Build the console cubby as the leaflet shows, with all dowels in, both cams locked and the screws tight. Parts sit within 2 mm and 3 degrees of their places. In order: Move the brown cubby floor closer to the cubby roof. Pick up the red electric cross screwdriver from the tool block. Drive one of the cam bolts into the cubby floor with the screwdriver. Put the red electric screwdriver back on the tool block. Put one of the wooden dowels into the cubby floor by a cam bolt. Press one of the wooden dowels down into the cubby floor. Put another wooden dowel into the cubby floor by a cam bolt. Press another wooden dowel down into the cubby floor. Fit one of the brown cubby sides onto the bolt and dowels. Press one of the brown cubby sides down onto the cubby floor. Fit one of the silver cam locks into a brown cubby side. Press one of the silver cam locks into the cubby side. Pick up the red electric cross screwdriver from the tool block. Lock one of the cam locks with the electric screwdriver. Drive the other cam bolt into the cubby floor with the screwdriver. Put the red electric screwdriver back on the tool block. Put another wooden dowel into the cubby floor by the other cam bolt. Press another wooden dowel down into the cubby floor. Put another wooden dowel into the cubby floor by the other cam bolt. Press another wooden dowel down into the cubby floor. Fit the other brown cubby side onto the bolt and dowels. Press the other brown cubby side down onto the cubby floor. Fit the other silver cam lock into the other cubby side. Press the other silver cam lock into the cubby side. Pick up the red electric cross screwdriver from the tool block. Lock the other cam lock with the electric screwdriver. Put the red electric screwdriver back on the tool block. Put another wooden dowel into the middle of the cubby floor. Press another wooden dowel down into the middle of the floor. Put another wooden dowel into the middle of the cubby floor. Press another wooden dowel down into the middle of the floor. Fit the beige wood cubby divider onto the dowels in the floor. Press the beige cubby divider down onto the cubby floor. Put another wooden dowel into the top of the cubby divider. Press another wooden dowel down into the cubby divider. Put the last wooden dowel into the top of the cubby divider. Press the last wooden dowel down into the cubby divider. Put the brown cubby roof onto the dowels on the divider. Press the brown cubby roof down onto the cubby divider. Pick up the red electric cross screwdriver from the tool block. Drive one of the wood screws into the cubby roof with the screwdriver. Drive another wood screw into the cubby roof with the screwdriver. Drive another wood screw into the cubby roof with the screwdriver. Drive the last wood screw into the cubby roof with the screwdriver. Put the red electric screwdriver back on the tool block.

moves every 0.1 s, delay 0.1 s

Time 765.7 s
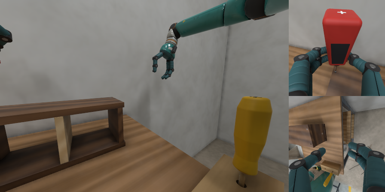C508 R519487371463591479576542549054t500464645i512535647m488535647e584443324 L405479306437544563570499571035t500528645i512475645m488476645e392426220

hold
L499510500
L499511500
hold
L499511500
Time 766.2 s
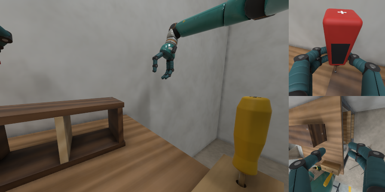C508 R519487371463591479576542549054t500464645i512535647m488535647e583443324 L405480306436544563570499571035t500528645i512475645m488476645e391427221

L499511500
L499512500
hold
L498512500t500462481i500527491m500527491
L498513500
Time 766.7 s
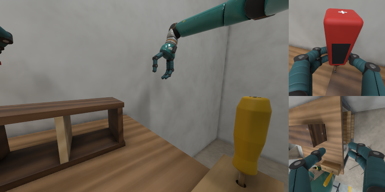C508 R519487371463591479576542549054t500464645i512535647m488535647e583443324 L405480306436544563570499571035t500528646i512475645m488476645e391427221

hold
L499513499
L499513499
L499514500
hold
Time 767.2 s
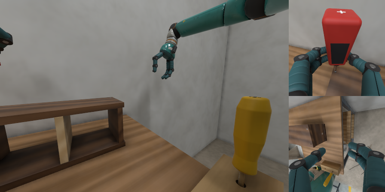C508 R519487371463591479576542549054t500464645i512535647m488535647e583443324 L405481306436544563570499571035t500527645i512475645m488475645e391427221

L498514500
hold
hold
hold
hold
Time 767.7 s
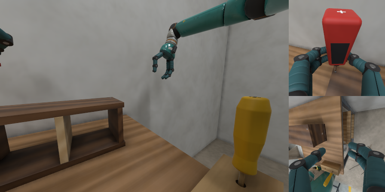C508 R519487371463591479576542549054t500464645i512535647m488535647e583443324 L405481306436544563570499571035t500527645i512475645m488475645e391427222

hold
hold
hold
hold
hold
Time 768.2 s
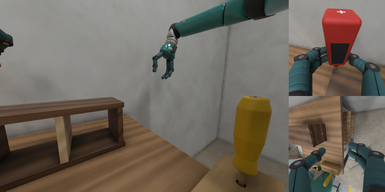C508 R519487371463591479576542549054t500464645i512535647m488535647e584443324 L405481306436544563570499571035t500527645i512475645m488475645e391428222

hold
hold
hold
L499511500
L499512500
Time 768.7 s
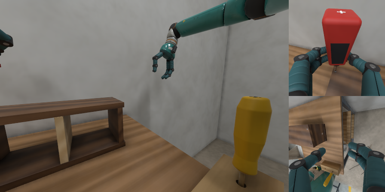C508 R519487371463591479576542549054t500464645i512535647m488535647e584443324 L405482306436544563570499571035t500527645i512475645m488475645e391428222

hold
L499513499
L499513500498501499500
L499514500
hold
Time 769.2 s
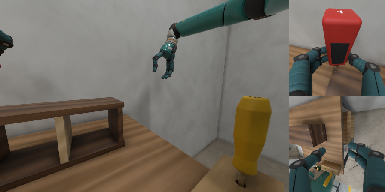C508 R519487371463591479576542549054t500464645i512535647m488535647e583443324 L405482306436544563570499572035t500527645i512475645m488475645e391428222

L498514500
L498515500
hold
L499515500
L499516500
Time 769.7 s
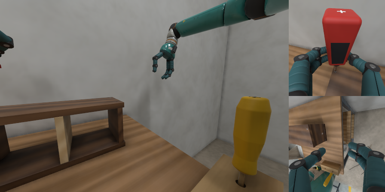C508 R519487371463591479576542549054t500464645i512535647m488535647e583443324 L405482306436543563570499572035t500527645i512474645m488475645e391428222

hold
hold
hold
L498516500
hold
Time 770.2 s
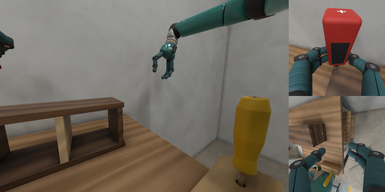C508 R519487371463591479576542549054t500464645i512535647m488535647e583443324 L405483306435543563570499572035t500527645i512474645m488475645e391428223

hold
L499516500
hold
hold
L499516499
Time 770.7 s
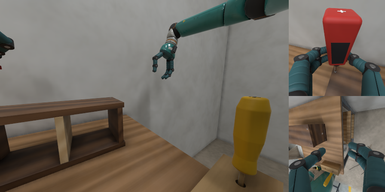C508 R519487371463591479576542549054t500464645i512535647m488535647e583443324 L405483306435543563569499572035t500527645i512474645m488475645e391429223

hold
L498516500
hold
L499516500
hold
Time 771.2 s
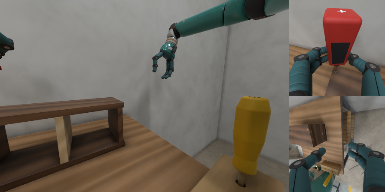C508 R519487371463591479576542549054t500464645i512535647m488535647e583443324 L405483306435543563569499572035t500527645i512475645m488475645e391429223

hold
hold
L498516500
hold
hold
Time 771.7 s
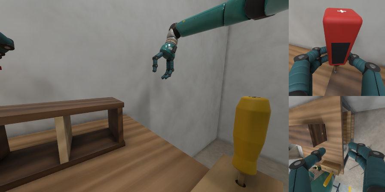C508 R519487371463591479576542549054t500464645i512535647m488535647e583443324 L405483306435543563569499572035t500527645i512475645m488475645e391429223

hold
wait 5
L499510500
L499503500
L499494500e500493491
L497485499499501499500
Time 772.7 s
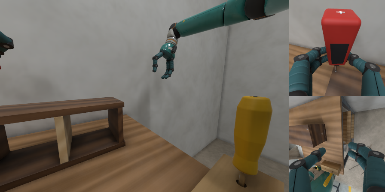C508 R519487371463591479576542549054t500464645i512535647m488535647e584443324 L405483306436545562569500572035t500527645i512474646m488475646e391428222

L491481494499496499500i500529489m500529489
L482485487498491497500
L468494478498484495500
L456501471498479495500e492502483
L451506468498476495500e492503484
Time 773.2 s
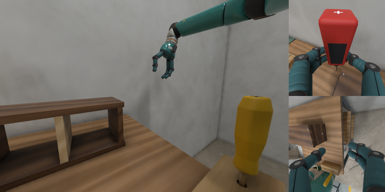C508 R519487371463590479576543549054t500464645i512535647m488535647e584443323 L394477298429550548555499583035t500526645i512473646m488474646e390425215

L451506468498475496500e492505486
L450509467498475497500e491508487
L451510468498475498500e492509491
L451510468498475499500e493509493
L450510468499476500500t500465483i500530488m500530488e493510494
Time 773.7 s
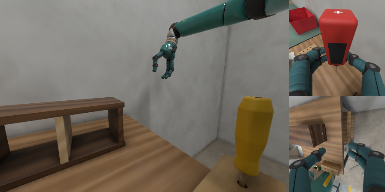C508 R519487371463591479576542549054t500464645i512535647m488535647e584443323 L366481280418557510512500599035t500526645i512473646m488474646e385429207

L450511468499476502500e493511496
L450512467498475503500e494512501
L450513468498475503500e494514504
L451513469499476504500e495514507
L451516469498476506500
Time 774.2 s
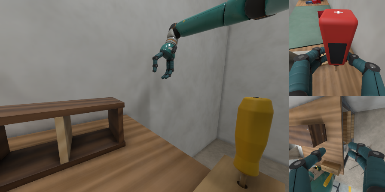C508 R519487370463591479576542549054t500464645i512535647m488535647e584443323 L338488261421553470465501594035t500526645i512473646m488474646e382435206

L453518471498477507500
L462521477498480507500
L473524484498485506500
L486523493498492503500
L496518499
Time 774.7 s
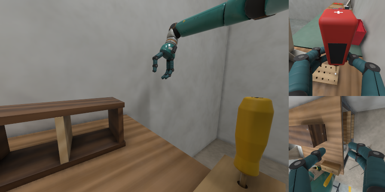C508 R519487371463591479576542549054t500464645i512535647m488535647e584443323 L317499247433544440433499574035t500526645i512473646m488474646e380447214

L501509501
hold
L501500500
hold
L500500501
L500504502
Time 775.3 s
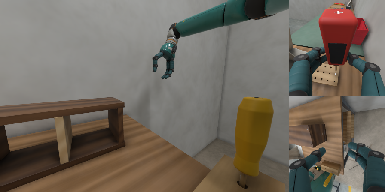C508 R519487371463591479576542549054t500464645i512535647m488535647e584443323 L317503247433543440433499574035t500526645i512473646m488474646e379450216

L500509502500500499500
L500511501499500498500
L500510501
L500509501
L501507501
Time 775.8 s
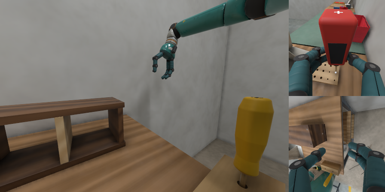C508 R519487371463591479576542549054t500464645i512535647m488535647e584443323 L317507248434544440433501574035t500526645i512473646m488474646e379452218

L501503500
hold
Lt500465484i500531487m500531487
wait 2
L500501500
L500503500500500499500
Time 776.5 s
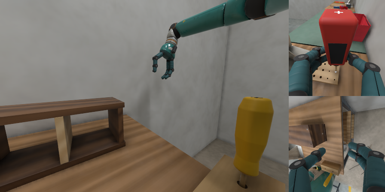C508 R519487371463591479576542549054t500464645i512535647m488535647e584443323 L317509248434544440433501574035t500526645i512474646m488474646e379453218

L500504500
L500503501
L500503501
L501503500
hold
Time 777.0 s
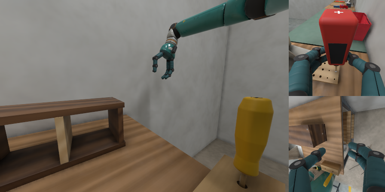C508 R519487371463591479576542549054t500464645i512535647m488535647e584443323 L317511248434545439433502574035t500526645i512474646m488474646e379454219

hold
hold
hold
L500498500
L500493500
